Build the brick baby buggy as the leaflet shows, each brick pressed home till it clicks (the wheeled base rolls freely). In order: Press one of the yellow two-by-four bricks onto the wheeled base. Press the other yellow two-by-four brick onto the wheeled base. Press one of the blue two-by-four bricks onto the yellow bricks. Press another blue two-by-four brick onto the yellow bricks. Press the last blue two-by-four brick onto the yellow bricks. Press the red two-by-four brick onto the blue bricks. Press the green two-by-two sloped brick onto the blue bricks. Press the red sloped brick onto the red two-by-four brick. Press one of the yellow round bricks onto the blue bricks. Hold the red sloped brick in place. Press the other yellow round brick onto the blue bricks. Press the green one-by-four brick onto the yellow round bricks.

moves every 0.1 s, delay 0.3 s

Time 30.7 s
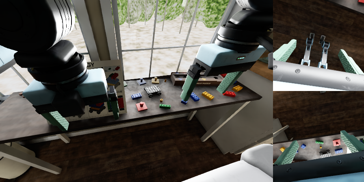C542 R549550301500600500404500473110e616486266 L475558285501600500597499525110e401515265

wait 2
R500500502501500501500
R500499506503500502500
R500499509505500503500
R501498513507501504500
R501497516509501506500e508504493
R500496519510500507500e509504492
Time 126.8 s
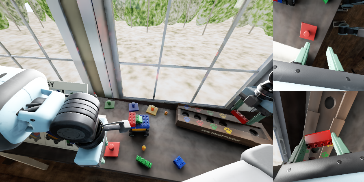C542 R616597317500600500524500403062e650551247 L475598279500600500501500400044e403515267

R461497500500470500500
R461497500500470500500
R461498500500470501500
R461498500500470501500
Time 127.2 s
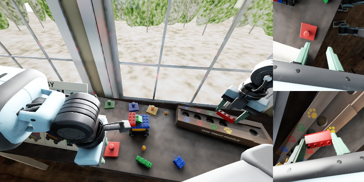C542 R599596317500600500565500424062e648548256 L475598279500600500501500400044e403515267

R461497501500470501500
R460497501500470501500e484487531 Le501500500
R461498500500470500500
R462497501501470500500
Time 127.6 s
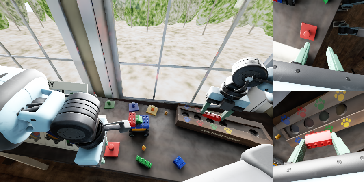C542 R582595317500600500592500460062e644544268 L475598279500600500501500400044e403515267

R461498500500470501500
R460497500500470501500
R460497500500470501500
R461498501500470500500e471490529
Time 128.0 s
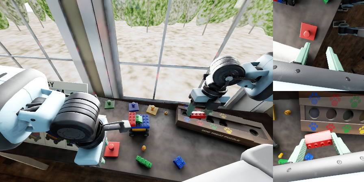C542 R565594316500600500600500505062e636539281 L475598279500600500501500400044e404515267

R461498500500470500500e470489527
R461497500500470501500e468491525
R461497500500470501500e469494523
R461497501500470501500e466495522
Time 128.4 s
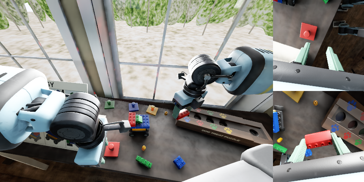C542 R548593316501600500587499549062e624535294 L475598279500600500501500400044e404515266

R461499500500470501500e465495520
R460498500500470501500
R459497500501469501500
R458498500500470500500
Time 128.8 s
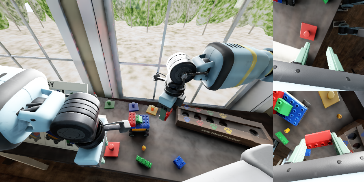C542 R531592316500600500557500582062e609532305 L475598279500600500501500400044e404515267

R451499500500474500500
R447501500500479501500
R456505500501487501500e458501508
R472509500501495501500e473501504
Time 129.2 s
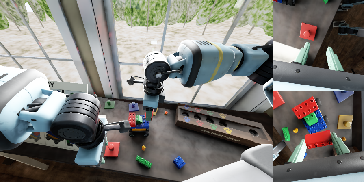C542 R512591315500600500515500599062e592531312 L475599279500600500501500400044e403515267

R488507500
R497502500500500500500 L501500500
hold
hold
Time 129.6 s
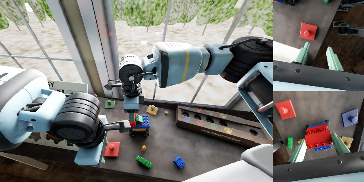C542 R496593315499600500498500600062e575531316 L475598279500600500501500400044e404515267

R501503500500499500500
R501506499499498500500
R501508499
R500508500
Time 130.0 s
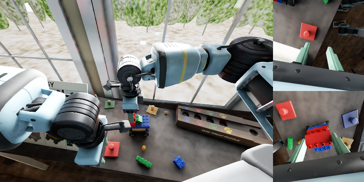C542 R496594315499600500498500600062e573531316 L475598279500600500501500400044e404515267

R500506500
R500505500
R500506500
R500508500
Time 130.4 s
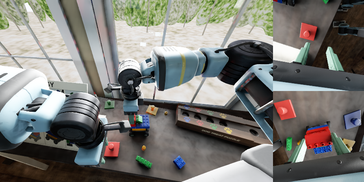C542 R496597314499600499496501600062e573533316 L475598279500600500501500400044e404515267

R500512500
R501518500
R502519500
R502516500
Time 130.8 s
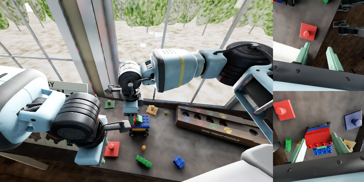C542 R496598315499600500496500600062e573534317 L475598279500600500501500400044e404515267

hold
hold
hold
hold
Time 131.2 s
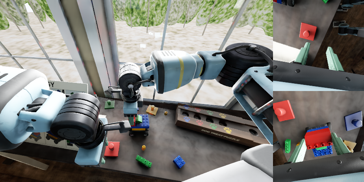C542 R495600315499600500497500600062e573535317 L475598280500600500501500400044e404515267

R502507500
R502500500499499499513
R501499500
hold
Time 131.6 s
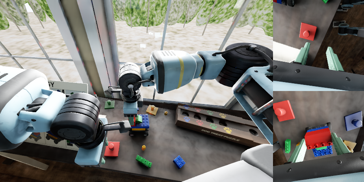C542 R495599315499600500497500600062e573535317 L475598279500600500501500400044e404515267

R500499499
R500497500 L499499500
R500488500 L495494499
R501478497500501500500 L490487497
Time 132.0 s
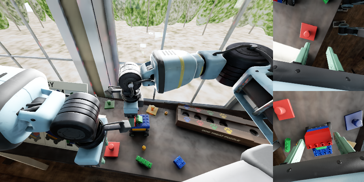C542 R496599315499600500496500600075e573535316 L475598279500600500501500400044e404515267

R508475483500502500500 L484480495
R517479468500503500500e516483495 L481476495e481486478
R523498457500504499500 L483478495e484488480
R524519454500504499500 L488484496
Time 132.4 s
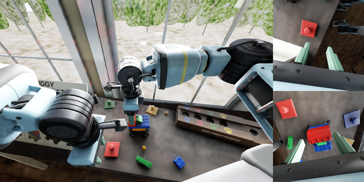C542 R497593313499600500497500600075e574533316 L472594278500600500501500400044e401514264

R521537461500504500500 L494493499
R516544472500504500500 L498498500
R509539484499503499500
R503529493
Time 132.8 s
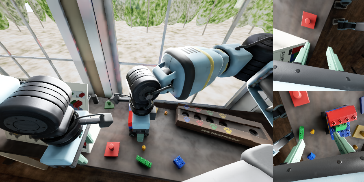C542 R506595296500600501502499600075e580529315 L465586277500600500501500400044e394510256

R501516498
R500505500
hold
hold
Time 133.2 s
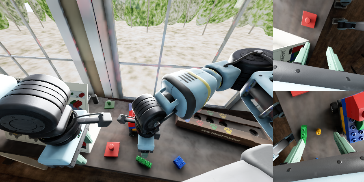C542 R510610290500600500506500600075e581538316 L465586277500600500501500400044e393510256

R499507500500500501460
R499515500501500501460e498506501
R500519500501500501460e498508501
R500519501500500501472
R500516500
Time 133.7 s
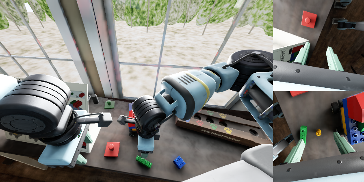C542 R510611290500600500506500600071e581540316 L465586277500600500501500400044e394510256

R500513500500500500471
R500508500
R500504500
hold
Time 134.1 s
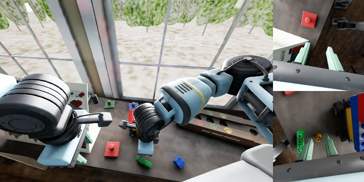C542 R510619290499600500506500600029e580544316 L465586277500600500501500400044e393509255

hold
R506495501500504500500 L508501508499496496460
R512485504500506500500 L516502514497492492460
R515469514500502500500 L522502517495487486460
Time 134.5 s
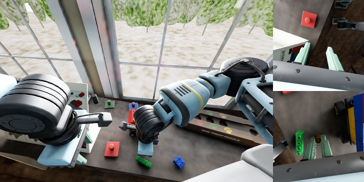C542 R510620290499600500506500600014e580545316 L465586277500600500501500400044e393510256

R515459522500497500500e525472491 L525502518494483480471
R507458530499491500500 L524501519495481477500
R500463535499488499500 L524501520496481477500e485522497
R496479531500492499500 L524500521498481477500e488522497
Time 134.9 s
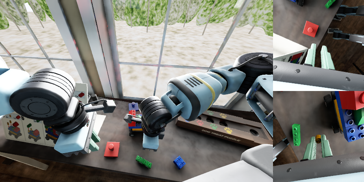C542 R514611294498600500509500600014e586541315 L472586282516599496515493401008e393514258

R495493525 L525499521499481476500e488521496
R497500513 L524499521500481476500
L523499522501481476500
R500501500 L523500523502481477500
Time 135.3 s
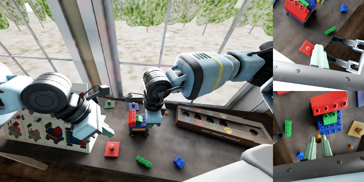C542 R514599307499600500497500600014e592532313 L483587291549587501538479410000e388524257

L521499523503481478500
L518500518504485482500
L514500512504489486500
L512500510503491488500e496538501
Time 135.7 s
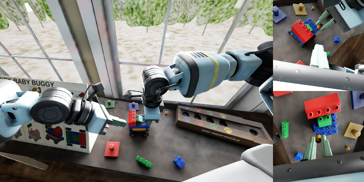C542 R514599309499600500497500600014e591533313 L493586302573565520553465423000e385533257

L510501512503491489500e496554499
L509505514502493492500e501549500
L510508513502496495500e506534503
L507507507501498498500e505518503
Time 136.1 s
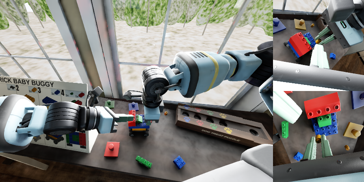C542 R514599309499600500497500600014e591533313 L499586307580548536557457430000e385541258

Le502507501
hold
hold
L500504502
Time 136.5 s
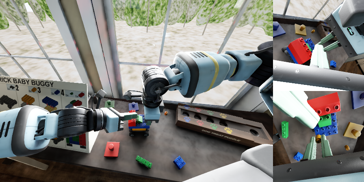C542 R514599309499600500497500600014e591533313 L502589311581542541558454432000e386556259

L499507503
L499508502
L499508501
L500507500
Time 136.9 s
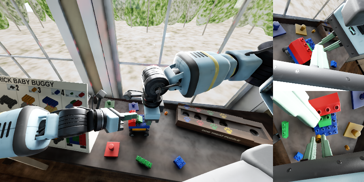C542 R514599309499600500497500600014e591533313 L502590312581542541558455432000e386557259

L500506500
L500505500
L500504500
L500504499
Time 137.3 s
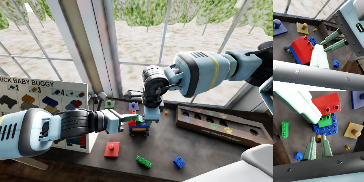C542 R514599309499600500497500600014e591533313 L501593312581542541558455432000e387559259

hold
hold
R500503500
R501506500500499500500
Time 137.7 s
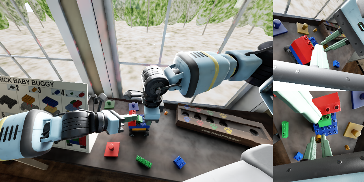C542 R514599309499600500497500600014e591533313 L501594312581541541558455432000e387560259

R501507500
R501506501
R500504501
R500503500
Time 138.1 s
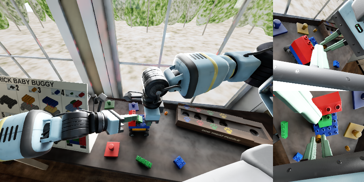C542 R514601309499600500496500600014e591533313 L501594312581541541558455432000e387560259

R500503500
R500502500
hold
R500501500
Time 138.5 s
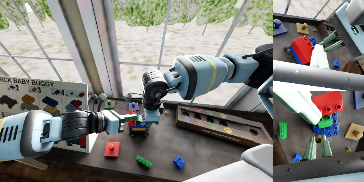C542 R514602309499600500496500600014e591534313 L501594312581541541558455432000e387560259

hold
R499501500
hold
R498502500
R498503500
R498504500
R498504500
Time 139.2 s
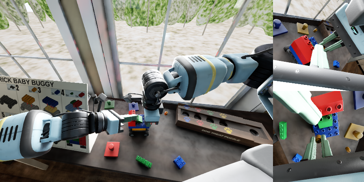C542 R514602309499600500496500600014e591535313 L501594312581541541558455432000e387560259

hold
hold
hold
R501502500
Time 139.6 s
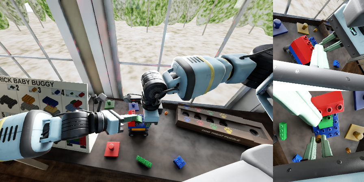C542 R513603309499600500496500600014e590535314 L501594312581541541558455432000e386560259

R502501500499500500513
hold
hold
hold
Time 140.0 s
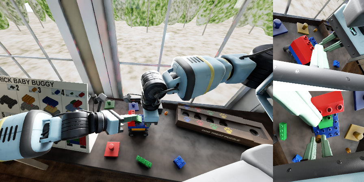C542 R513603309499600500496500600014e590535314 L501594312581541541558455432000e386560259

R500498500
R500488501
R504480504
R518486517500502500500
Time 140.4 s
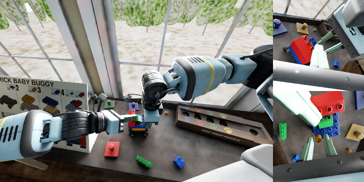C542 R514603309499600500496500600027e591535313 L501594312581541541557455432000e387560259

R534497530500503500500e532501488
R543508537500504500500e536505486
R544516538500504500500e531509486
R542521536500504499500
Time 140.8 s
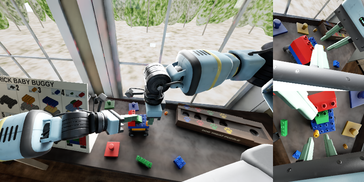C542 R517597312499600500497500600027e595533312 L501594312581541541557455432000e387560259

R539522533500504499507
R529521525
R516517514
R506510506
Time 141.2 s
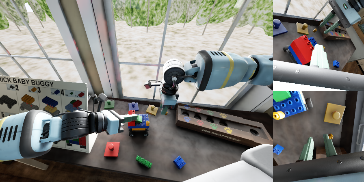C542 R535603328499600499503501600027e608536306 L501593312581541541557455432000e386560259

hold
R500501500
R500500500
hold
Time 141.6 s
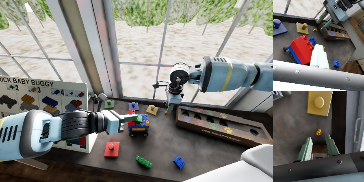C542 R543610336500600499505501600034e612540304 L501593312581541541557455432000e387560259

hold
hold
R499507500500501500500
R499514500
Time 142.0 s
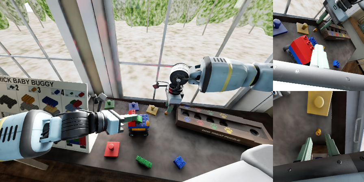C542 R543610336500600500505500600034e612540304 L501593312581541541557455432000e387560259

R499521500
R499522501501500501500
R500518500
R500512500500500500466
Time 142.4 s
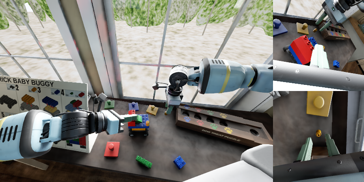C542 R543613336500600499506501600034e612542304 L501593312581541541557455432000e387560259

R500507500
Re498497501
hold
hold
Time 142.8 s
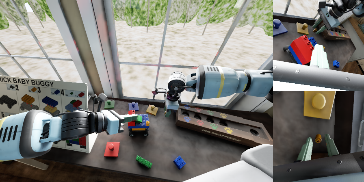C542 R543620336499600500506500600026e611545305 L501593312581541541557455432000e386560259

R500501500
hold
R500499500
R500491500
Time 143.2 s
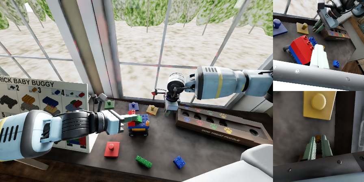C542 R542621336499600500506500600014e611545305 L501594312581541541557455432000e387560259

R497480499
R485471494500499500500
R472466488500497500500
R461468483500496500500
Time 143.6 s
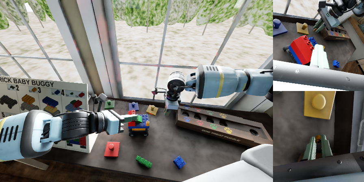C542 R542618336499600500506500600014e611544305 L501594312581541541557455432000e387560259

R455472480500495500500e470483514
R454477479500495500500
R457482480500495501500
R468492485
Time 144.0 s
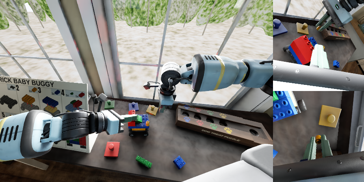C542 R530605330499600500502500600014e606539308 L501594312581541541557455432000e387560259

R480501490
R490504496499500500500
hold
hold
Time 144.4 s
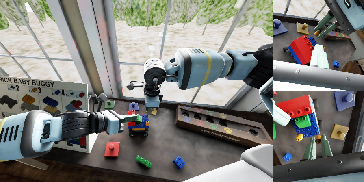C542 R514599322499600500496500600014e592534313 L502594312581541541557455432000e387560259

hold
R502503500
R503507500
R503507500
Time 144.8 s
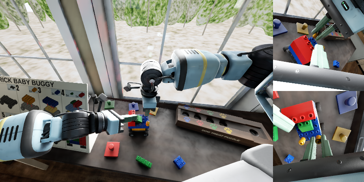C542 R512600321499600500496500600014e590535314 L501594312581541541557455432000e387560259

R501505500
R500504500
R500504500
hold
